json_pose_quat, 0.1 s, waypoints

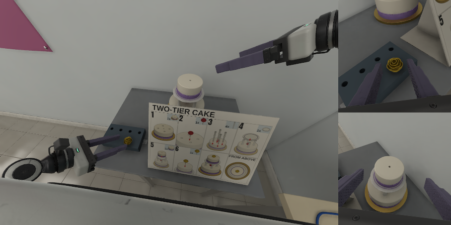R 523 -147 374, 54 58 -61, 74 -68 0, 128. L 328 250 83, 64 -52 -57, -64 -77 -1, 52. Base. Camera 145 10 548, 63 8 -77, 13 -99 0
{"right": {"position": [0.523, -0.147, 0.374], "rotation": [0.178, -0.821, -0.360, -0.405], "gripper": 0.128}, "left": {"position": [0.328, 0.250, 0.083], "rotation": [0.153, 0.834, -0.301, 0.436], "gripper": 0.052}, "base": [0.000, 0.000, 0.000]}

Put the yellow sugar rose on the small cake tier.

{"right": {"position": [0.524, -0.147, 0.374], "rotation": [0.179, -0.821, -0.360, -0.406]}, "left": {"position": [0.349, 0.232, 0.061], "rotation": [0.153, 0.835, -0.299, 0.435]}}
